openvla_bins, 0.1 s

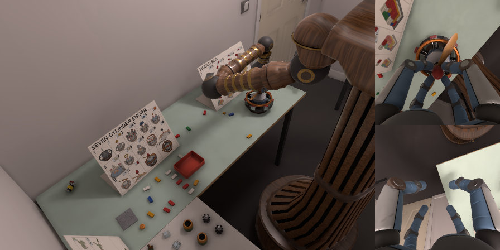R 739 -347 1757, 9 71 70, -94 -17 29, 83, tips 0 -51 178, 52 0 179, 0 51 178, -52 0 179. L 433 -225 1627, 9 71 70, 86 -40 30, 35, tips 0 28 179, 28 0 179, 0 -27 179, -27 -1 179. Base. Camera 1965, -9 -71 -70

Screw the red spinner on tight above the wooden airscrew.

128 128 128 128 128 128 108 128 128 128 128 128 128 128 128 128 128 128 128 128 128 128 128 129 129 36 128 126 128 126 128 128 128 130 128 130 128 128 128 128 128
